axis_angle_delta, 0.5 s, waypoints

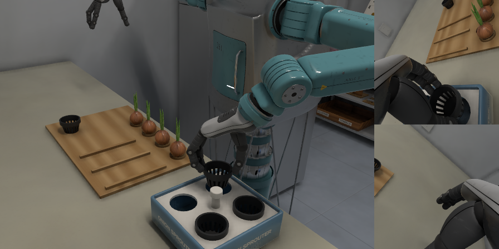R 442 -275 1114, 0 0 -100, 100 0 0, 96, tips 15 -12 123, 21 106 124, 4 106 125. L 405 430 955, 0 0 -100, -78 62 -1, 54, tips 16 -13 124, 21 -82 126, 4 -81 125. Base. Camera 716 949 1345, -38 -81 -44, -91 42 1

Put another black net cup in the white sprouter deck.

left position: 0.0 0.2 -0.5; rotation: 0.78 0.62 0.05 0.5; gripper: 4.0; thumb: 0.0 -0.5 0.0; index: 0.0 0.3 0.0; middle: 0.0 0.2 -0.1
base: 0.0 0.0 0.0
